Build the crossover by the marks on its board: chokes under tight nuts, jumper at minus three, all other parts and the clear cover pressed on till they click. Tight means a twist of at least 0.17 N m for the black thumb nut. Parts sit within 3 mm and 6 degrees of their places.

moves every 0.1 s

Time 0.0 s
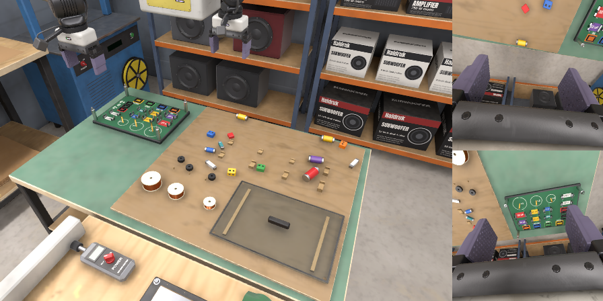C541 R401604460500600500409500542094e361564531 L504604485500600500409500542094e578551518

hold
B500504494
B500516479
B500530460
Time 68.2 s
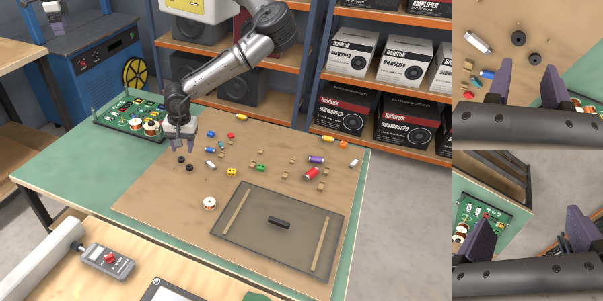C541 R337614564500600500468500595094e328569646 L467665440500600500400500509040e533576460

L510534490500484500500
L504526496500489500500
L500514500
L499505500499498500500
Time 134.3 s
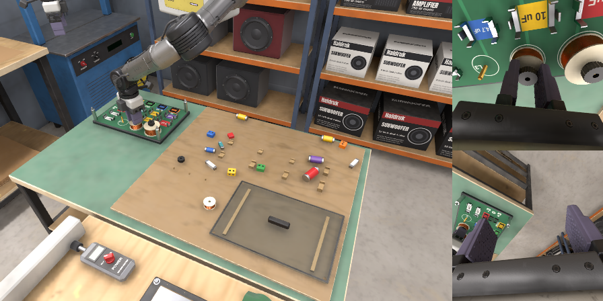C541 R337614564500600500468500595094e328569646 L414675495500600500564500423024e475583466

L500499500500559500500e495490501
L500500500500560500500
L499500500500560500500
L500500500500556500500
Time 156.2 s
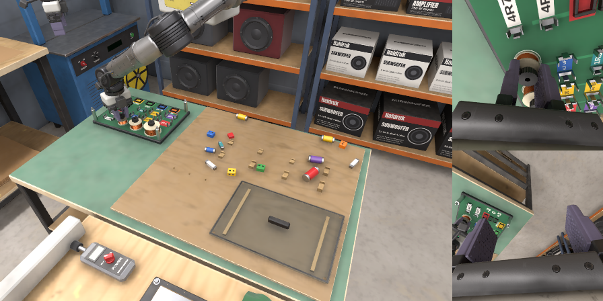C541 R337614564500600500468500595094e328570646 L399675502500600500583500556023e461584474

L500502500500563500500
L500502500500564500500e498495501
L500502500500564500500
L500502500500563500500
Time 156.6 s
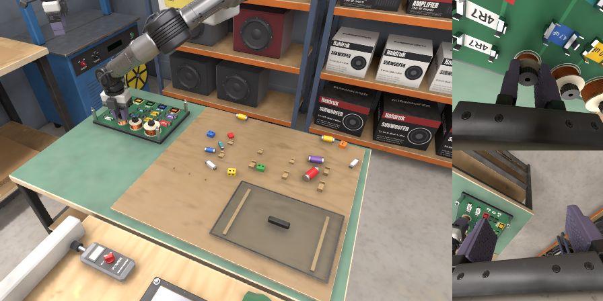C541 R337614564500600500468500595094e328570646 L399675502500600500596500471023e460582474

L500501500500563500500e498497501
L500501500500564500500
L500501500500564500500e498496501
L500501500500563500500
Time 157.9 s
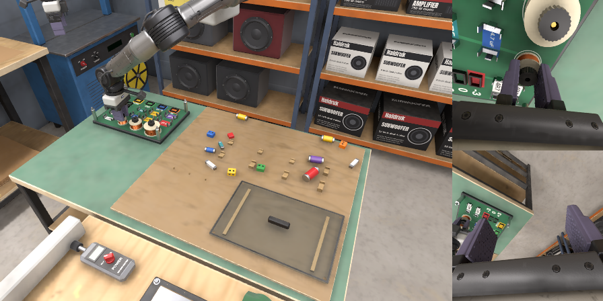C541 R337614564500600500468500595094e328570646 L399676502500600500471500404023e459581475

hold
hold
L500500500500496500500
L500500500500477500500e498497501
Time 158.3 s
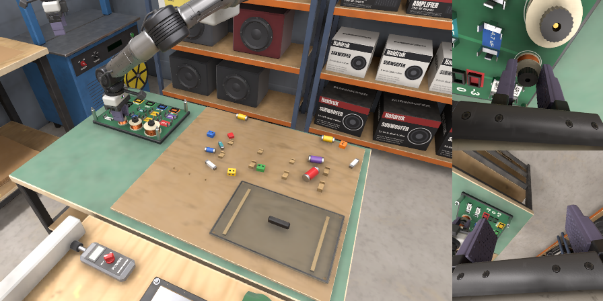C541 R337614564500600500468500595094e328570646 L399676502500600500476500403029e459581475

L500500500500456500500
L500500500500444500500
L500500500500442500500e502503499
L500500500500442500500
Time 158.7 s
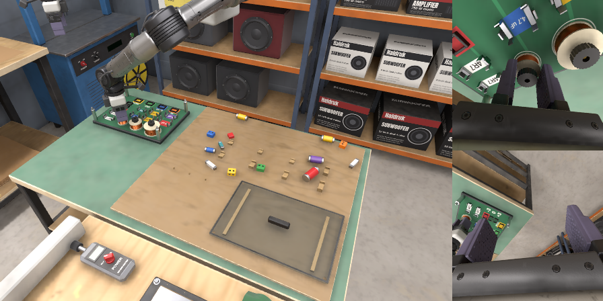C541 R337614564500600500468500595094e328570646 L399676502500600500551500414029e459581475

L500500500500442500500
L500500500500442500500e502502499
L500500500500441500500
L500499500500441500500
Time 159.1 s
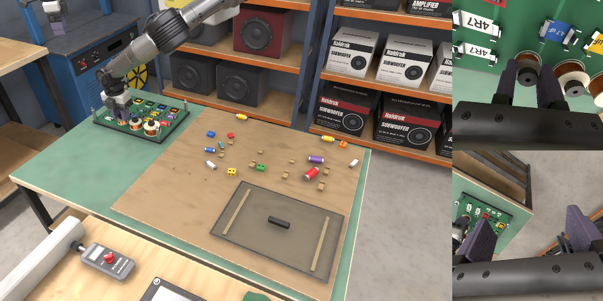C541 R337614564500600500468500595094e328570646 L399676502500600500598500479029e460582474

L501500500500442500500e502503499
L500500500500442500500
L499500500500442500500e501502500
L500500500500441500500
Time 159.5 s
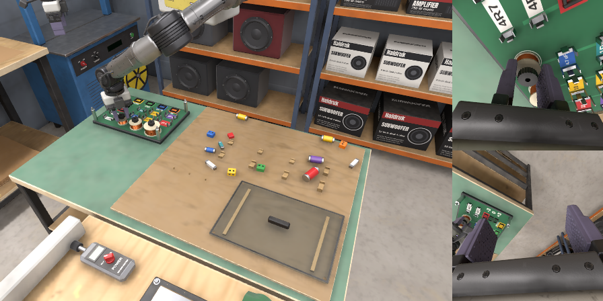C541 R337614564500600500468500595094e328570646 L399676502500600500582500558029e461584474

L501500500500442500500
L501501500500442500500e503505499
L500500500500442500500
L499500500500442500500e501503500
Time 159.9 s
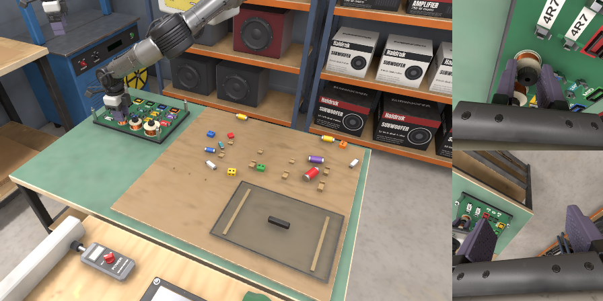C541 R337614564500600500468500595094e328569646 L399676502500600500523500597029e462586474

L500500500500442500500
L500500500500441500500e503504499
L500500500500441500500
L500500500500442500500e504506499
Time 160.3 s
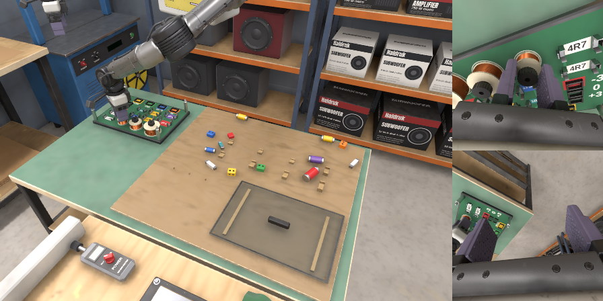C541 R337614564500600500468500595094e328570646 L399676502500600500435500576029e463588473

L500500500500442500500
L500500500500442500500e504505499
L500500500500442500500
L500499500500442501500e504505499
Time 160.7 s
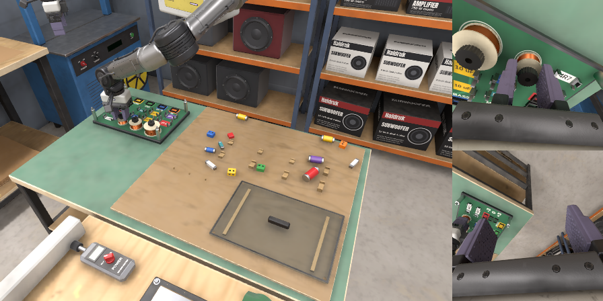C541 R337614564500600500468500595094e328570646 L399676502500600500401500515029e465590473

L500500500500442501500
L500500500500441500500e504507500
L500501500500445500471
L500500500500465500500
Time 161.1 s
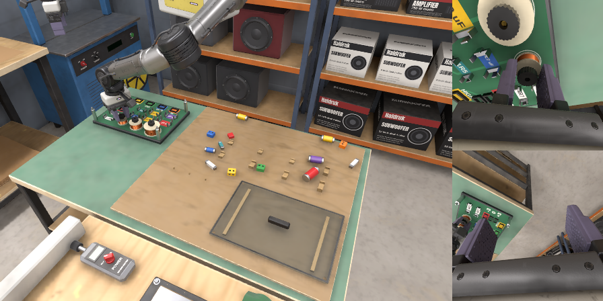C541 R337614564500600500468500595094e328569646 L399675502500600500421500438029e467593473

L500500500500486500500
hold
L500500500500504500500
L500500500500523500500e496494500
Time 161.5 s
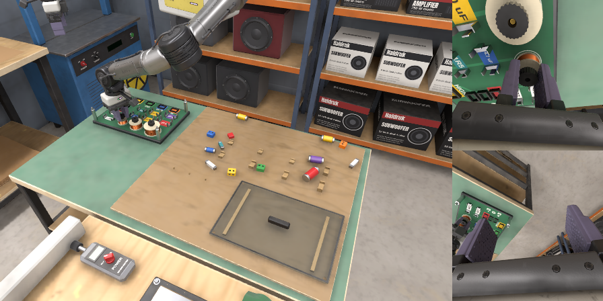C541 R337614564500600500468500595094e328569646 L399676502500600500428500430023e467594473

L500500500500544500500
L500500500500556500500
L500500500500558500500e496491500
L500500500500559500500
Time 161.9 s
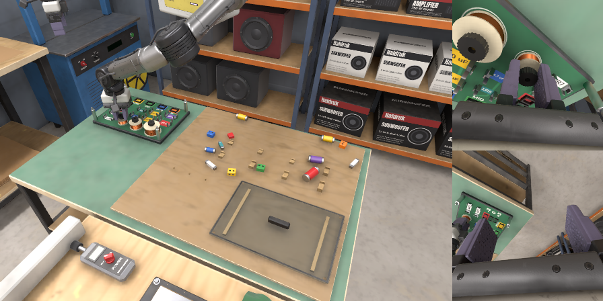C541 R337614564500600500468500595094e328570646 L399676502500600500400500503023e466591473

L500500500500559500500e494490501
L500500500500559500500
L500500500500559500500
L500500500500559500500e496494501
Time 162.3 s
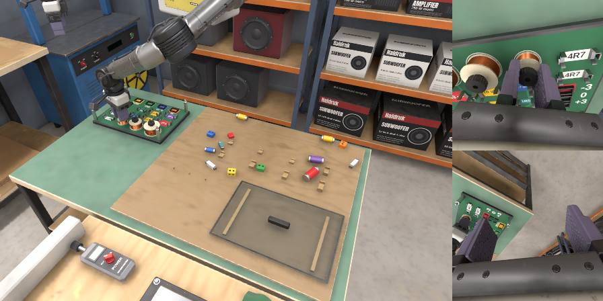C541 R337614564500600500468500595094e328570646 L399676502500600500435500576023e464588473

L500500500500558500500
L500500500500558500500
L500500500500559500500e497495501
L500500500500559500500
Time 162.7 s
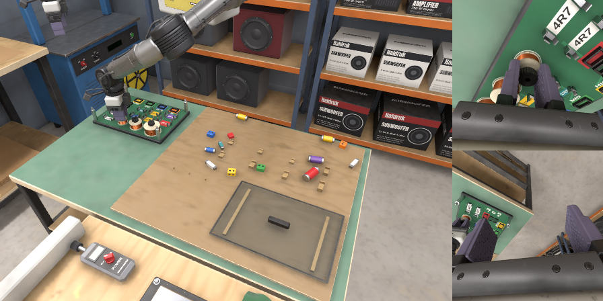C541 R337614564500600500468500595094e328570646 L399676502500600500513500599023e463586474

L500500500499559500500e497494501
L500500500500559500500
L500500500500559500500e497495501
L500500500500558500500
